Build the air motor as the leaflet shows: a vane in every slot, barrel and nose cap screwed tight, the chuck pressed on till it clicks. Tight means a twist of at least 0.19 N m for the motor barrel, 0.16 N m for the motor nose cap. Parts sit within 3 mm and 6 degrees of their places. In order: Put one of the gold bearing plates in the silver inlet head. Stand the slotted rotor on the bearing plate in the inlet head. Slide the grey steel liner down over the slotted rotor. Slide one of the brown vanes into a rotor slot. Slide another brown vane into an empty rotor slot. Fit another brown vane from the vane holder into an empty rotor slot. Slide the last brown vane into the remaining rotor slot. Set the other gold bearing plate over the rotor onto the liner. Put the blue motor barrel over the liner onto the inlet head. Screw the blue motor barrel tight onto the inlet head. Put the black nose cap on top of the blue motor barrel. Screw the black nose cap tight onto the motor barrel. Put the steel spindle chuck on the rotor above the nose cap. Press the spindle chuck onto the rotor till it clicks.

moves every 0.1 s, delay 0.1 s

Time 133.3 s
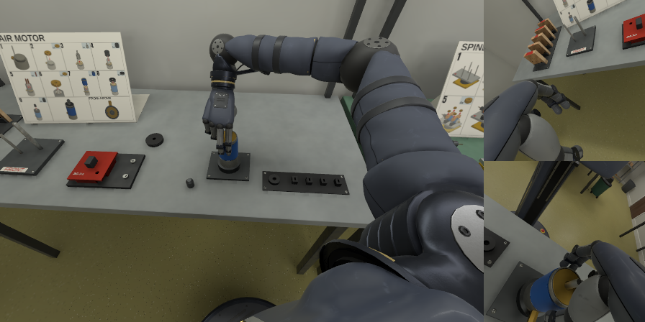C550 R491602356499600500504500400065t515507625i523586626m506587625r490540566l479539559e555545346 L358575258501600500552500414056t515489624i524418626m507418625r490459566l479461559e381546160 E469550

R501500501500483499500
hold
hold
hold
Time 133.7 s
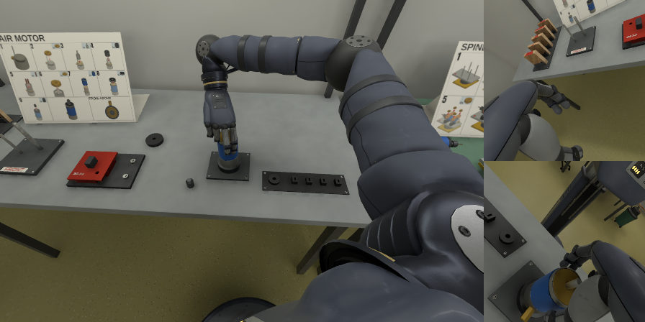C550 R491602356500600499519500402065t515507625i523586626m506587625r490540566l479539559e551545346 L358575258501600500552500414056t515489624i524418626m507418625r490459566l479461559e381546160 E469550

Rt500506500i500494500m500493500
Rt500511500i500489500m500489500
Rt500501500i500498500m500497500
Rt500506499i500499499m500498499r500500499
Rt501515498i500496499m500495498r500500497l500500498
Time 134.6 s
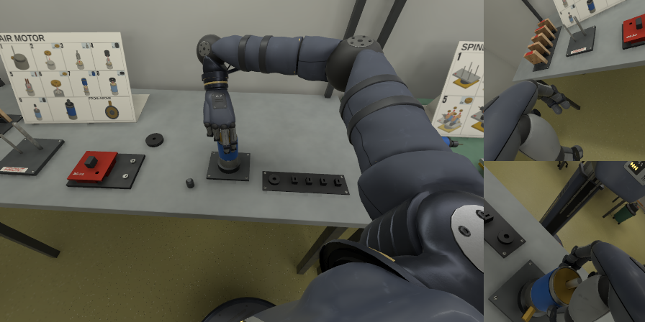C550 R491602356500600500507500400051t515514624i524580625m506580625r490540562l479539556e554545346 L358575258501600500552500414056t515489624i524418626m507418625r490459566l479461559e381546160 E469550

R500500499500547500500r500500497l500500498
R500500499500556500500l500500498
R500500500500559500500r500501497l500500498e553498485
R500500500500558500500
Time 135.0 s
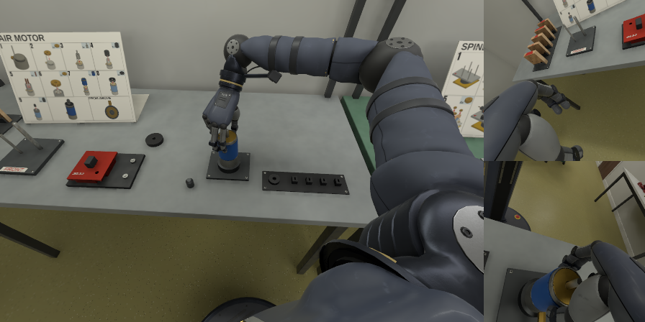C550 R490602356501600500435501424051t515513624i524579625m506579625r490540559l479540554e572544342 L358575258501600500552500414056t515489624i524418626m507418625r490459566l479461559e381546160 E469550

R500500500500557500500r500501498l500501498
R500500500501553501500e537489481
R500500500501546501500
R500500500501539500500r500501499l500501499
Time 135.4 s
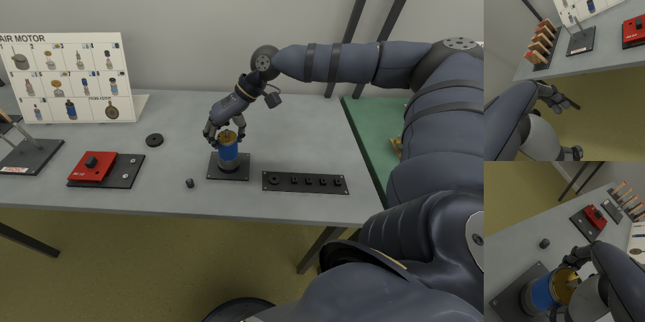C550 R490602356501600499400500491051t515513624i524579625m506579625r490541557l478541552e587541335 L358575258501600500552500414056t515489624i524418626m507418625r490459566l479461559e381547160 E469550

R500500501500536500500e508489493
R499500501500535500500
R500500500500535500500r499501499e501502499
R500500501500535500500e500511502
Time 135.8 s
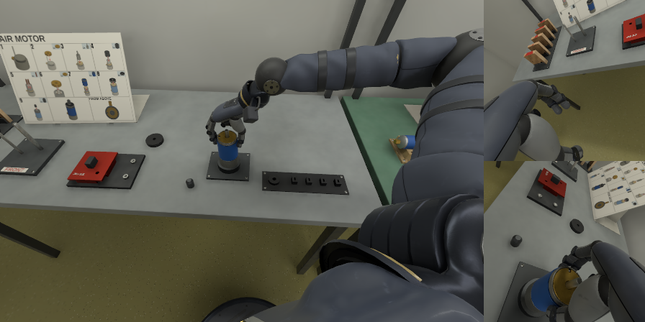C550 R490602356500600499409500542051t515513624i524579625m506579625r490542556l478542551e590538333 L358575258501600500552500414056t515489624i524418626m507418625r490459566l479461559e381546160 E469550

R500500501500538499500
R500500501500542499500
R500500501500545500500
R500500501500550500500e461493518
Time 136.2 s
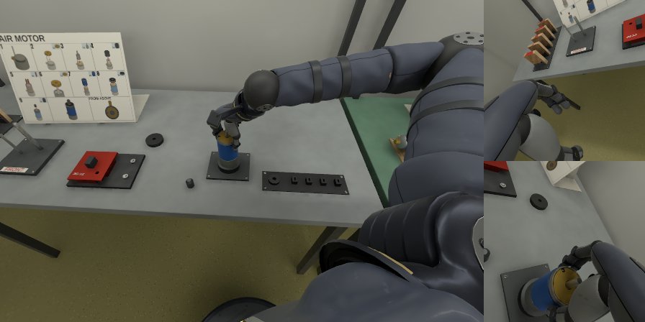C550 R490602356499600499449500586051t515513624i524579625m506579625r490542556l478542551e583539337 L358575258501600500552500414056t515489624i524418626m507418625r490459566l479461559e381547160 E469550

R500500501500556499500
R500500502500559499500e441490518
R501500502500559499500
R501500501499559499500e446493508
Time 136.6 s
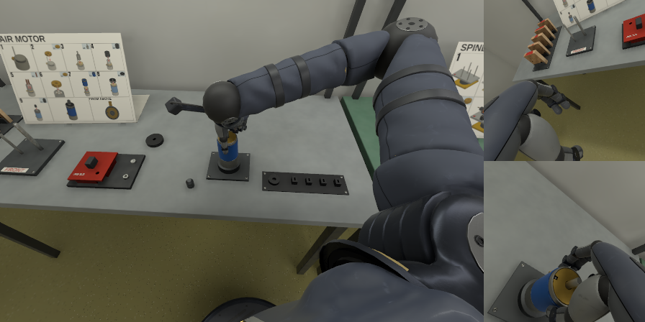C550 R490602357499600500530500595051t516513624i524579625m506578625r490542556l478542551e561537344 L358576258501600500552500414056t515489624i524418626m507418625r490459566l479461559e381546160 E469550

R501500500499560500500e447478501
R502500500499560499500e452471496
R502500500499559499500e460475493
R501499500500547500500t509524497r500501500e474487495
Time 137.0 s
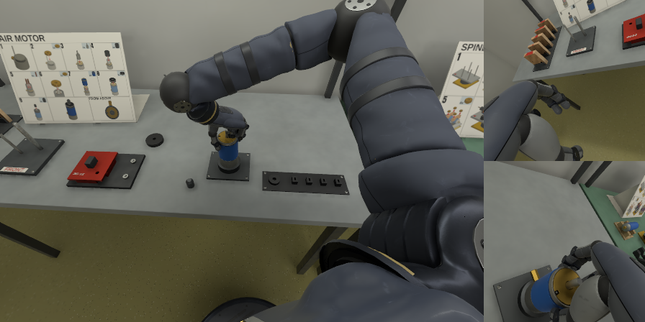C550 R491602356500600500592500539050t509513624i525578625m506579625r490542556l478542551e542527343 L358575258501600500552500414056t515489624i524418626m507418625r490459566l479461559e381546160 E469550

R501499500500531500500t511524497e484491496
R501500500499522500500t514523497e478471487
R500500502499519501500e472460480
R500499504500513501500t517523496i497490498m500492498e482474485
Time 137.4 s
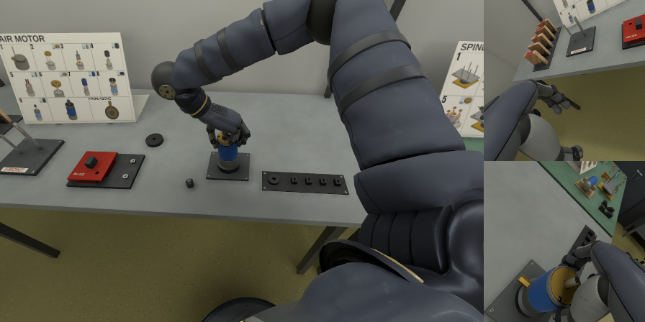C550 R491602355500600500600500503047t506515623i524578625m506576625r490543556l478542551e531517339 L358575258501600500552500414056t515489624i524418626m507418625r490459566l479461559e381547160 E469550

Rt518523496m500493498
Rt519522496
hold
Rt513517498i499492499m499495499
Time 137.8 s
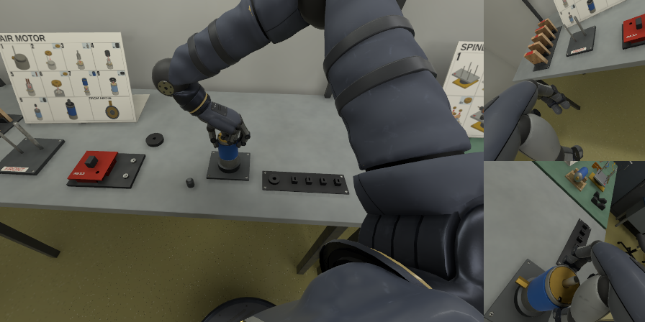C550 R491602355500600500600500500047t506515623i523578625m506576625r490543556l478542551e530514337 L358575258501600500552500414056t515489624i524418626m507418625r490459566l479461559e381547160 E469550

Rt505506500i500498500m500498500
R500499506t500499500i500501500m500501500
R500498506t501498500i500502500m501502500
R500497504t501498500i500503500m500503500
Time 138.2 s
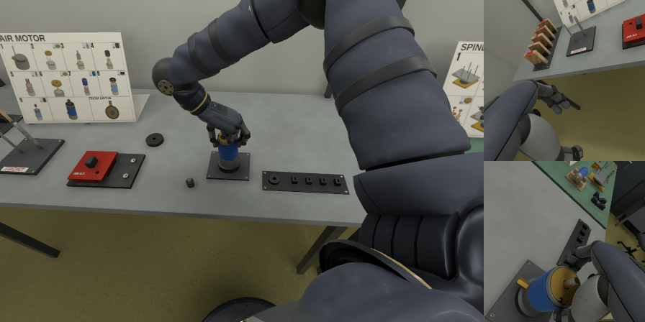C550 R491601356500600500600500499052t504512623i523580625m506578625r490543556l478542551e530514337 L358575258501600500552500414056t515489624i524418626m507418625r490459566l479461559e381547160 E469550

R500492502t502498500i500504500m500504500
R500483501t506490501i500511500m500512500r500498503l500499501
R498469501500498500500t509489501i500509500r500499503l501498505
R492458502500493500500t508492501r500498507l500499504
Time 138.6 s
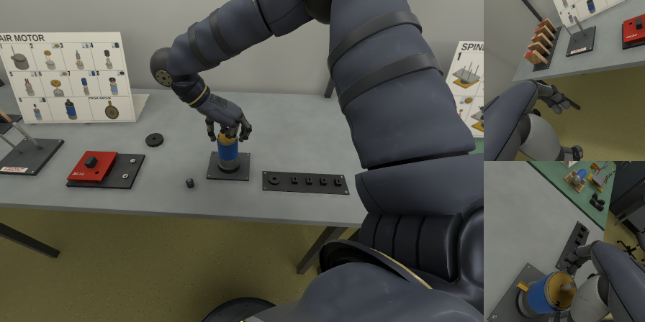C550 R490594357500600500600500499071t510503624i523589625m506589625r490542558l478540553e532511335 L358575258501600500552500414056t515489624i524418626m507418625r490459566l479461559e381546160 E469550

R475462509500480501500t504499500m500502500l500499503e489483488
R458474517500466500500r500500504l500500502
R448487521500459500500t501502500r500500502
R447496522500457500500r500500502l501500502e479513501
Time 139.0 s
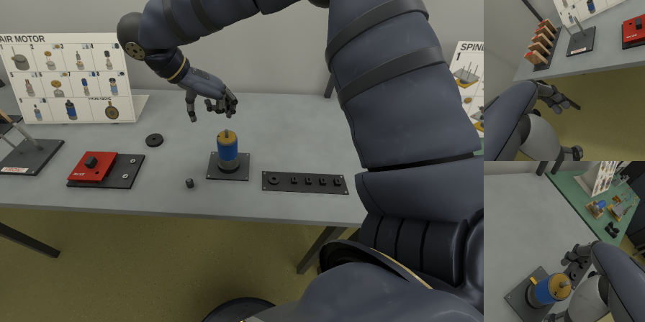C550 R475582363500600500591500541074t514502624i523591625m506591625r490541564l478540557e524507332 L358575258501600500552500414056t515489624i524418626m507418625r490459566l479461559e381547160 E469550

R447500522501456500500e485521507
R448501523501456501500l500500502e489526511
R448501522500456501500r500500501e490524509
R448502522500456501500l500500501e489519505
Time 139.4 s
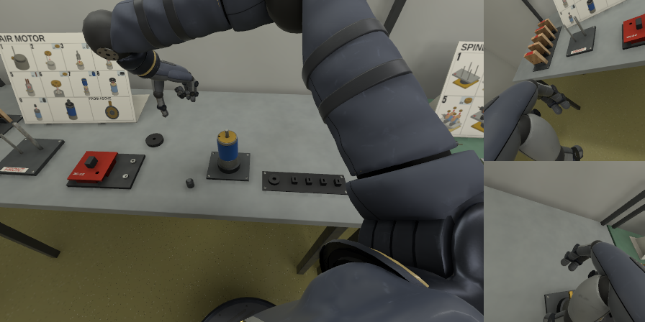C550 R452581372500600499548501588073t515503624i523591625m506591625r490541565l478540559e518517335 L358575258501600500552500414056t515489624i524418626m507418625r490459566l479461559e381546160 E469550

R447504522501456501500e488516502
R448509522501457502500e487520503
R454526519501462502500l501499501e486529505
R462542517501468501500e486536504
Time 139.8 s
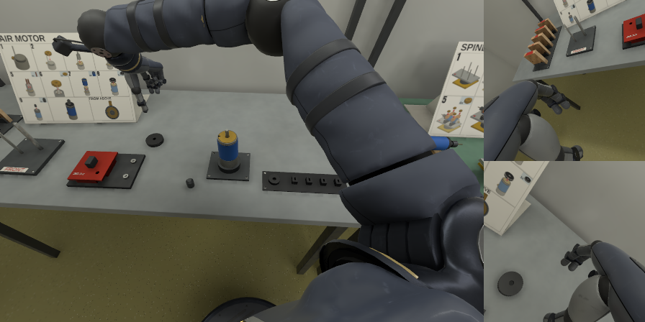C550 R431586382501600499489501599073t515503624i523591625m506591625r490541566l478539559e512526336 L358575258501600500552500414056t515489624i524418626m507418625r490459566l479461559e381547160 E469550

R475552511500479501500e489536503
R487551506500489502500e491532504
R495539502501495502500
R499525501
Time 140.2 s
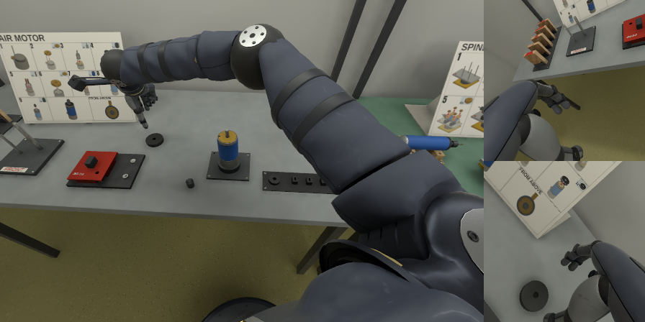C550 R424606385500600499468501595073t515503624i523591625m506591625r490541566l479539560e507539336 L358575258501600500552500414056t515489624i524418626m507418625r490459566l479461559e381546159 E469550

R500512500
R500504500500500500500
hold
hold
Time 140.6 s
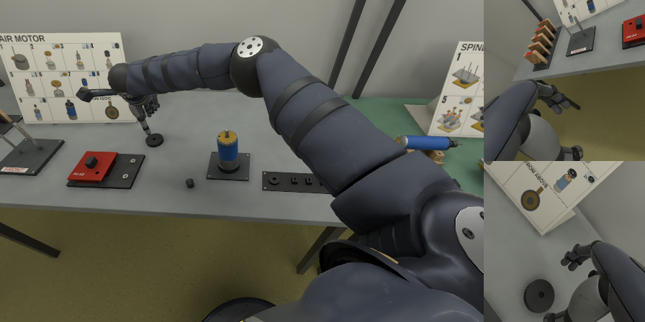C550 R424609385500600500468500595073t515503624i523591625m506591625r490541566l479539560e507541337 L358576258501600500552500414056t515489624i524418626m507418625r490459566l479461559e381546160 E469550

R501508500
R501519500
R500532500
R500540500e492522498
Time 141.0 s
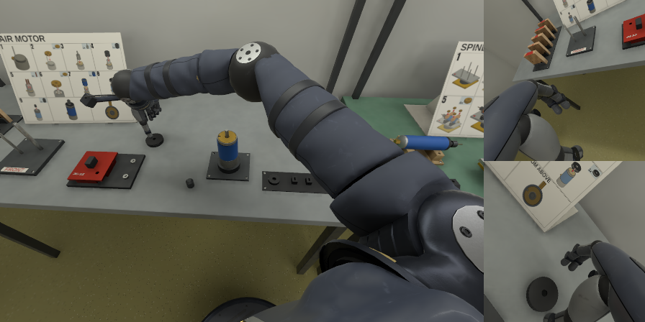C550 R424616385500600500468500595073t515503624i523591625m506591625r490541566l479539560e506546337 L358575258501600500552500414056t515489624i524418626m507418625r490459566l479461559e381546160 E469550

R500535500
R500524500
R501511500
hold
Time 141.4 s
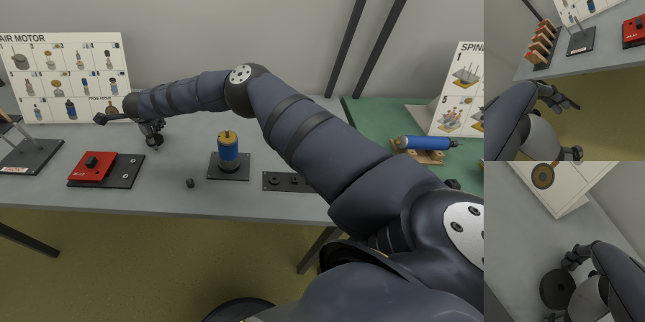C550 R424627385500600500468500595073t515503624i523591625m506591625r490541566l479539560e504552336 L358575258501600500552500414056t515489624i524418626m507418625r490459566l479461559e381546160 E469550

R501502500
hold
Rt500504500i500495500m500496500
Rt500512500i500487500m500488500
Rt500512500i500487500
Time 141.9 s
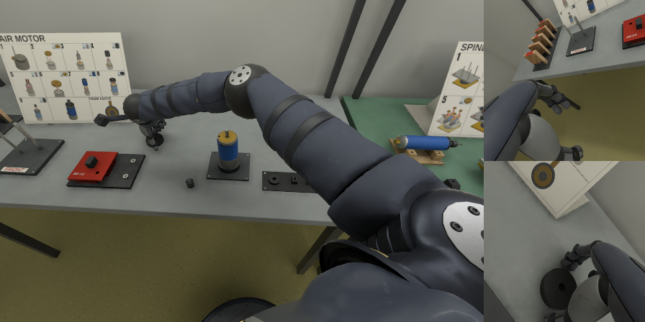C550 R424627385500600500468500595066t515506624i523586625m506589625r490541566l479539560e504552336 L358575258501600500552500414056t515489624i524418626m507418625r490459566l479461559e381547160 E469550

Rt500511500i500495500m500488500
Rt500499500m500495500
Rt500504500i500498500m500499500
Rt501512499i500493499m500496499r500500498l500501498
Rt501522497i499489499m500492498r500500497l501500497
Rt501523497i499489499m500491498l501500497
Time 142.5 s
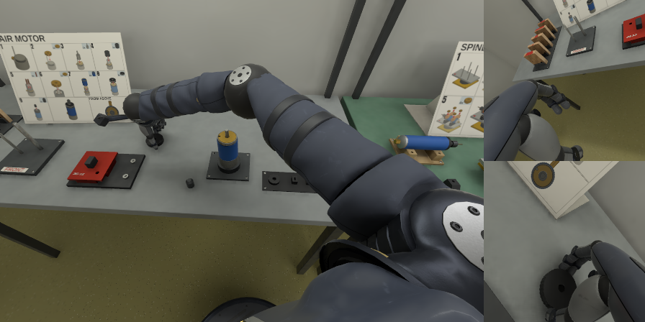C550 R424627385500600500468500595055t515510624i524580625m506580625r490541565l479539559e504552336 L358575258501600500552500414056t515489624i524418626m507418625r490459566l479461559e381546160 E469550

Rt501523497i499488499m500489498r500500497l501500497
R500500500i499487499r500500497
R500494500l500500498
R501485500r500500497l500500498
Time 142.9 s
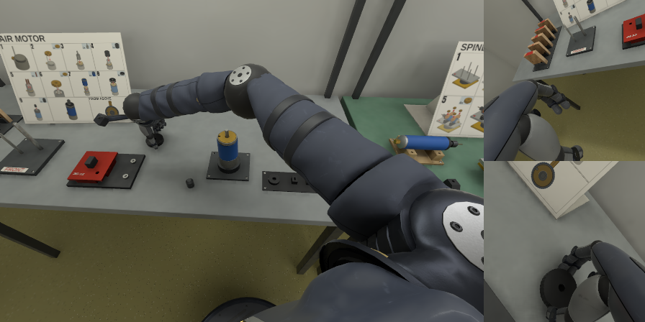C550 R424627385500600500468500595053t515511624i524579625m507580625r490540562l479539555e504551336 L358575258501600500552500414056t515489624i524418626m507418625r490459566l479461559e381547160 E469550

R503469499500498500500
R506455497500496500500t502524496r500501497l500501498
R513445494500492500500
R522444491500486500500
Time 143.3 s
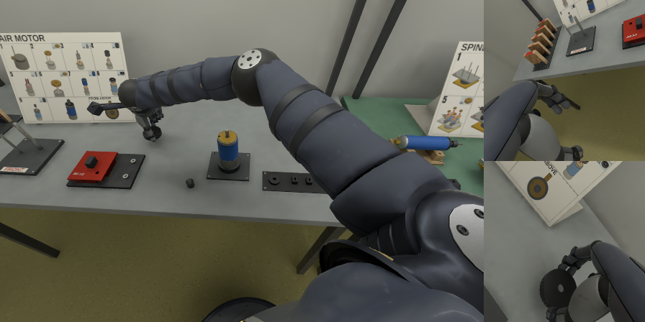C550 R426612384500600500464500593053t515511624i524579626m507579625r490541559l479540553e512541339 L358575258501600500552500414056t515489624i524418626m507418625r490459566l479461559e381546160 E469550

R535453486500477500500r500501498l500501499e558467514
R547465481499470500500e571476513
R555477478499465500500e578488509
R558483476499462500500r499501499l500501499
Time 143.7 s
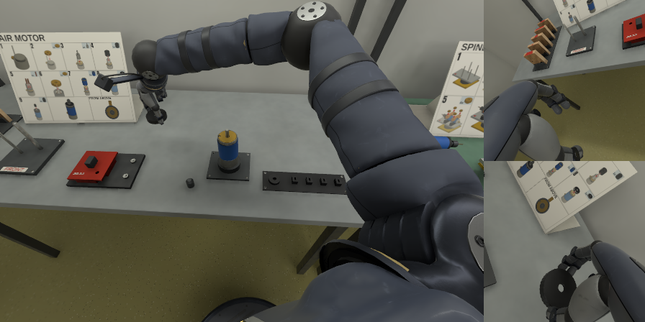C550 R442594377500600500433500574053t515511624i524579626m507580625r490542557l478541552e541530344 L358575258501600500552500414056t515489624i524418626m507418625r490459566l479461559e381547160 E469550

R558487475499462500500
R558487475499462499500
R558488476499461499500
R558489476499461500500
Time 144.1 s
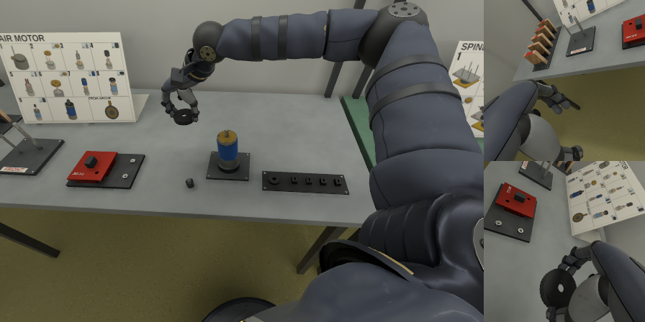C550 R466588366501600501404500528053t515511624i524579626m507580625r489543556l478542551e570535342 L358575258501600500552500414056t515489624i524418626m507418625r490459566l479461559e381546160 E469550

R554492477499464500500e543515486
R547497480499469500500t503523497i498488498e532510487
R531504487499479499500
R517509493498488499500
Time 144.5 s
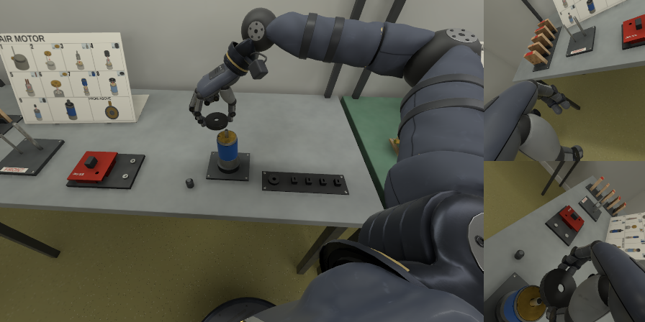C550 R487585357500600501402500479053t515511624i524579626m507579625r489543556l478542551e584540336 L358575258501600500552500414056t515489624i524418626m507418625r490459566l479461559e380547160 E469550

hold
R502503500
hold
hold
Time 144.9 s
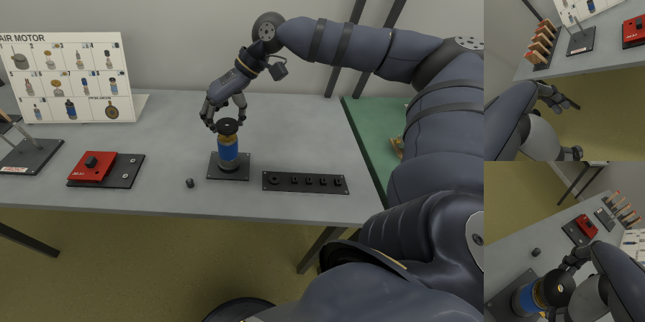C550 R490587356500600500404500473053t516511624i524579626m507579625r489543556l478542551e586541336 L358575258501600500552500414056t515489624i524418626m507418625r490459566l479461559e381546160 E469550

R499504499
R499507499
R499508500501499500500
R500506500
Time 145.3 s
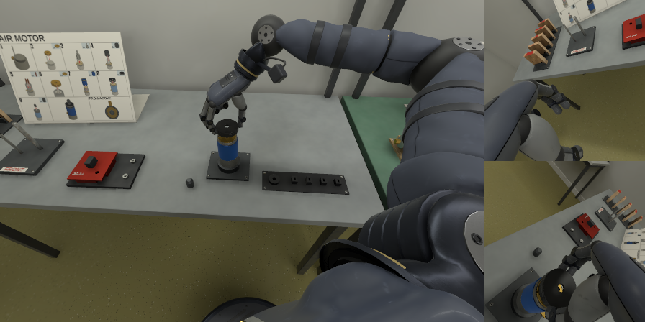C550 R490589356500600500404500473053t516511624i524579626m507579625r489543556l478542551e585542336 L358575258501600500552500414056t515489624i524418626m507418625r490459566l479461559e381546160 E469550

R500503500500500500500t500524496
hold
hold
R500501500501499500500
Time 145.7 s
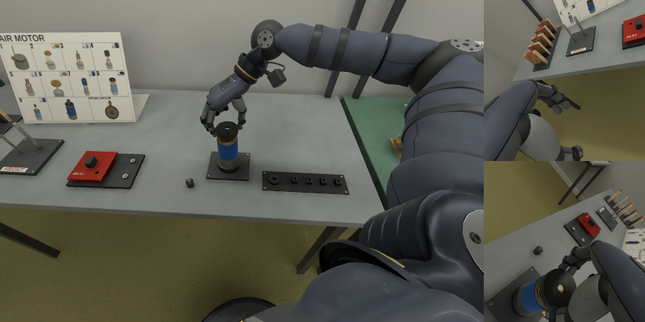C550 R490590356500600500404500472053t515511624i524579626m507579625r489543556l478542551e585542336 L358575258501600500552500414056t515489624i524418626m507418625r490459566l479461559e381546160 E469550

R500502499501496500500
R500502499500493500500
R500502500500489500500
R500502500500487500500
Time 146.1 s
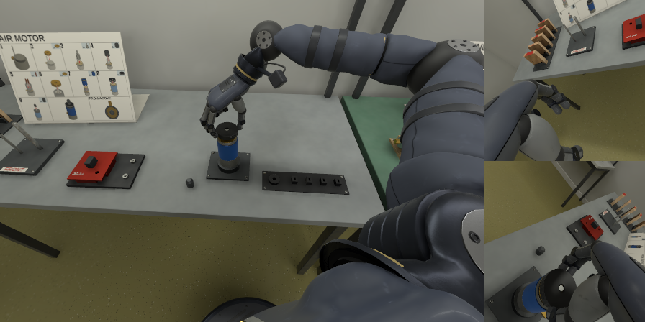C550 R490591356500600501406501465053t515511624i524579625m507579625r489543556l478542551e584543337 L358575258501600500552500414056t515489624i524418626m507418625r490459566l479461559e381546160 E469550

R500502500500486500500
R500501500500485500500
R500501500500484500500
R500501500500484500500e488498505
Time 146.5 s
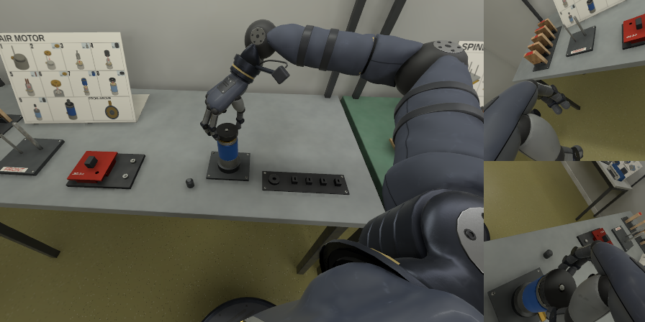C550 R490592356500600501416501446053t515511624i524579625m507579625r489543556l478542551e579544339 L358575258501600500552500414056t515489624i524418626m507418625r490459566l479461559e381546160 E469550

R500502500500485500500
R500502500500485500500
R500502500500485500500
R500501500500485500500t502523496
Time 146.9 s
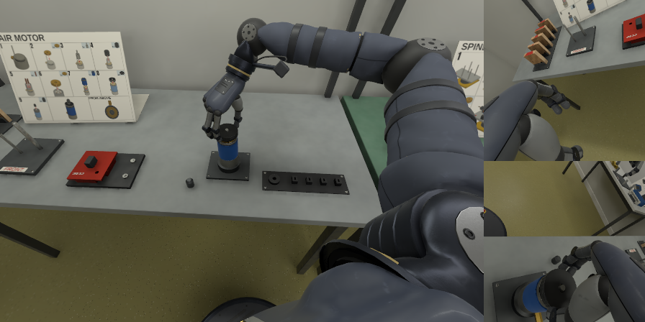C550 R490592356500600501431500428053t515511624i524579625m507579625r489543556l478542551e574544342 L358575258501600500552500414056t515489624i524418626m507418625r490459566l479461559e381547160 E469550

R500501500499485499500
R500502499500485499500
R500502500500485500500
R501501500500485500500
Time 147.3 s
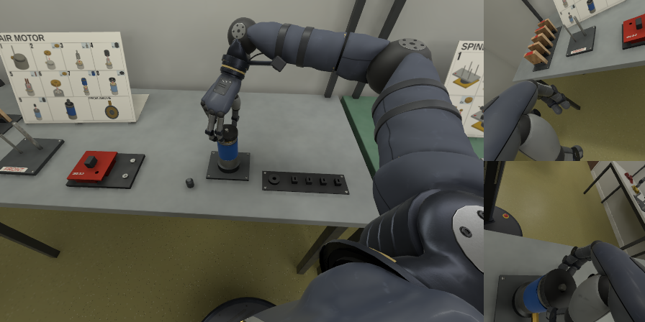C550 R490593356500600501449501414053t515511624i524579625m507579625r489543556l478542551e568545343 L358575258501600500552500414056t515489624i524418626m507418625r490459566l479461559e381547160 E469550

R500501500500484500500e487499503
R500502500500484500500
R500502500500485500500
R500502500500485500500
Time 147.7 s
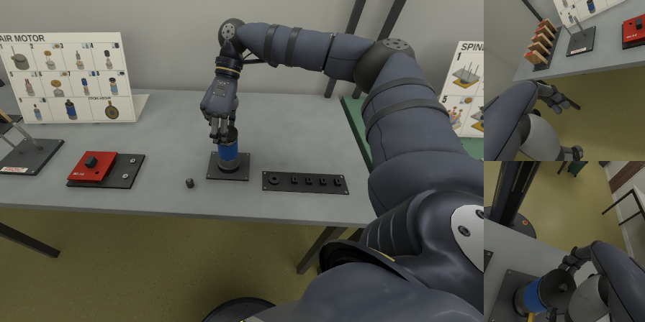C550 R490594356499600500471500404053t515511624i524579625m507579625r489543556l478542551e562546345 L358575258501600500552500414056t515489624i524418626m507418625r490459566l479461559e381547160 E469550

R500501499500485500500
R500501499500485499500e486496502
R500501500500485499500
R500501500500485500500
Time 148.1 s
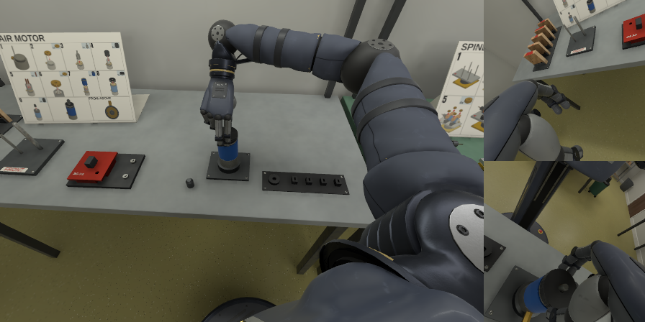C550 R490595356500600500493500400053t515511624i524579625m507579625r489543556l478542551e556545346 L358575258501600500552500414056t515489624i524418626m507418625r490459566l479461559e381546160 E469550

R500502500500485500500
R500502500500486500500
R500501500500488500500
R501502500500490500500
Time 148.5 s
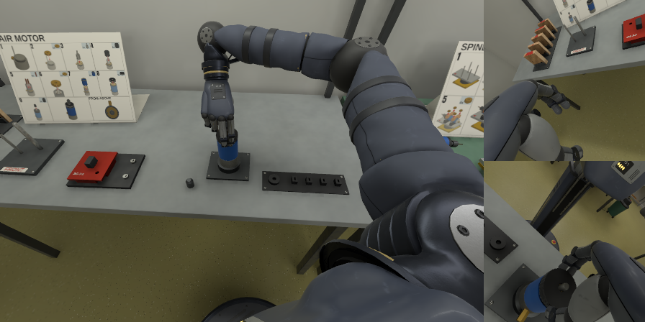C550 R490595356499600500514500401053t518511624i523579625m506579625r489543556l478542551e552545346 L358575258501600500552500414056t515489624i524418626m507418625r490459566l479461559e381546160 E469550

R501502500500493500500
R502502500500496500500t495523497i500487498
hold
hold
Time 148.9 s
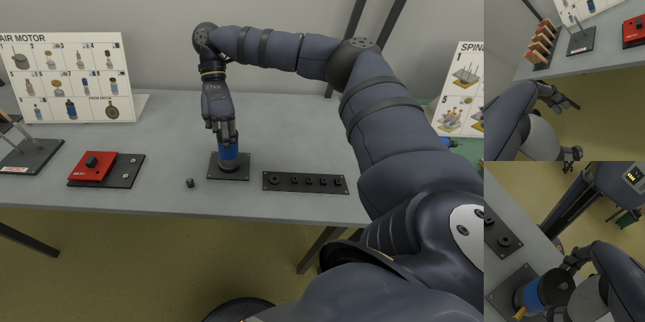C550 R490595356499600501522501402053t519511624i523579625m506578625r489543556l478542551e551545347 L358575258501600500552500414056t515489624i524418626m507418625r490459566l479461559e381547160 E469550

R501501501500514499500t494523496m500492498
R500501502500530499500e520500498
R500502502499544500500
R499502501500555500500e544499492
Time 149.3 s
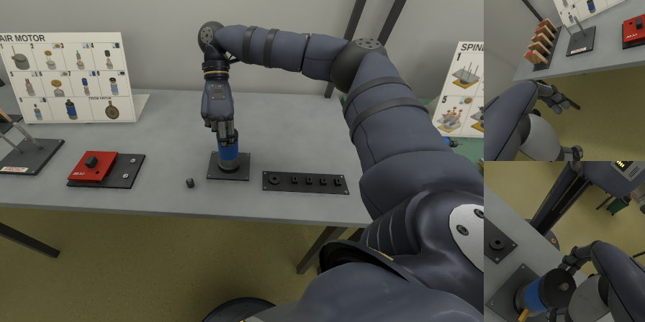C550 R490595356500600501493501400053t513512624i524579625m506580625r489543556l478542551e559546346 L358575258501600500552500414056t515489624i524418626m507418625r490459566l479461559e381546160 E469550

R499501501500560500500t502522497m500489498
R499501502500561501500
R500501502500560501500e550497480
R500501502500558501500e541489480
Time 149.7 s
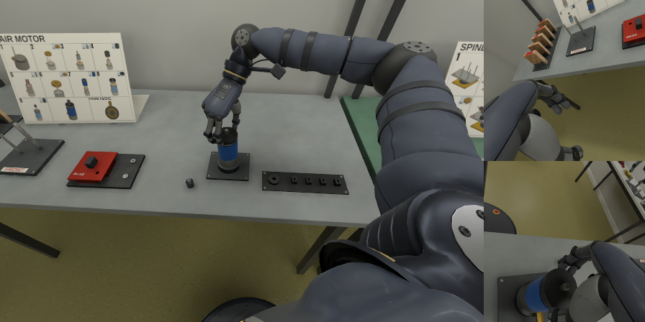C550 R490595356502600501420502440053t513512624i525579625m506580625r489543556l478542551e580545339 L358575258501600500552500414056t515489624i524418626m507418625r490459566l479461559e381547160 E469550

R500501502500551502500t503522497
R501501502500545502500
R501501502500541501500
R501501502500539501500e507492494
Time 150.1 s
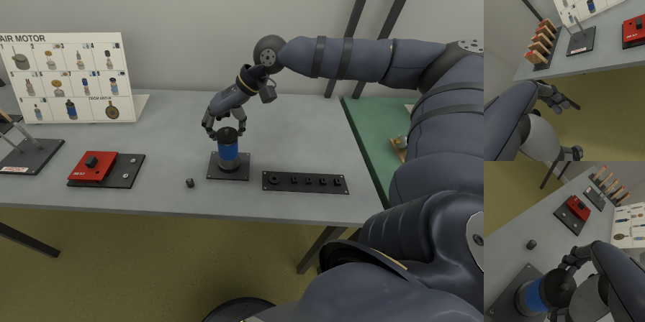C550 R490595357501600500400501509053t514512624i525579625m506580625r489543556l478542551e590541333 L358575258501600500552500414056t515489624i524418626m507418625r490459566l479461559e381547160 E469550

R501501501500539501500
R501501501500539500500e497489501
R502502501500541500500
R502501500500544500500t503523497
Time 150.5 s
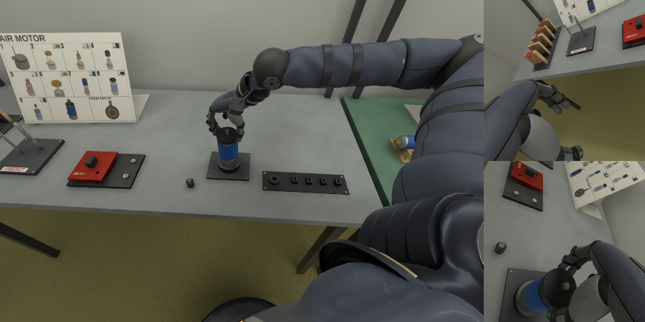C550 R490595357501600500421501562053t514512624i525579625m506580625r489543556l478542551e588537334 L358575258501600500552500414056t515489624i524418626m507418625r490459566l479461559e381547160 E469550

R501501500500548500500e470490515
R501502500500553500500e456485518
R501502499500557500500
R501502499500560499500e442489516
